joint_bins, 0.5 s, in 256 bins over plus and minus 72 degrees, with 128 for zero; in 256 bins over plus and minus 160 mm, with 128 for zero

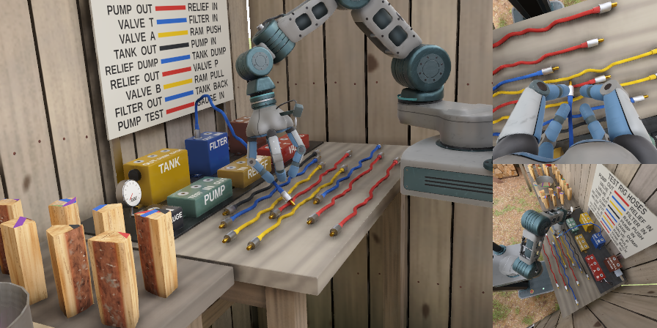R joints 24 -72 35 95 -21 57 24, 411 264 82, -24 2 -97, 74 65 -17, 33, tips 0 -26 157, 26 0 157, 0 26 157, -26 0 158. Torso joints 582. Base. Camera -335 1281 445, 62 -74 -26, -78 -63 -7

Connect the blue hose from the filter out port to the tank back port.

130 125 126 131 131 128 123 53 128 128 128 128 128 128 128 128 128 128 128 128 128 128 128 128
